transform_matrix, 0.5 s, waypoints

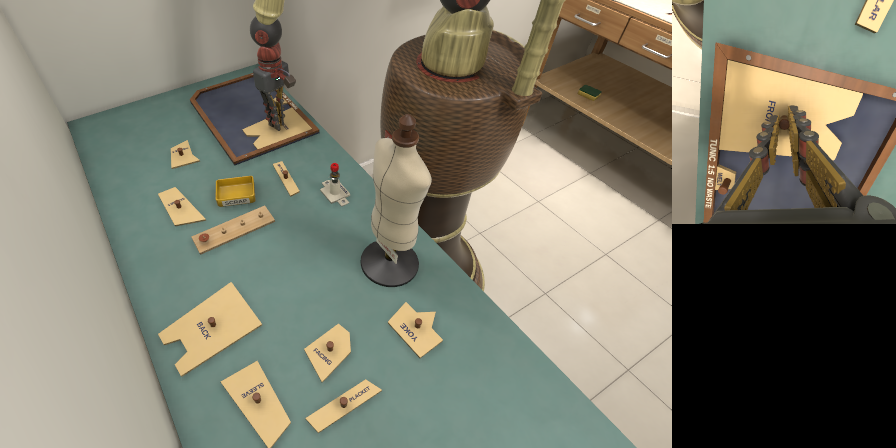R 437 -272 38, 1 1 -100, 94 35 1, 12. Base. Camera 783 824 852, -29 -59 -75, -89 45 -1
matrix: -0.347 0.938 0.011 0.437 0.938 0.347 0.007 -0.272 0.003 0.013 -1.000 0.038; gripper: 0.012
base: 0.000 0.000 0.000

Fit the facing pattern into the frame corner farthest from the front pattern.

matrix: -0.348 0.938 0.006 0.436 0.938 0.348 0.008 -0.271 0.005 0.009 -1.000 0.037; gripper: 0.024
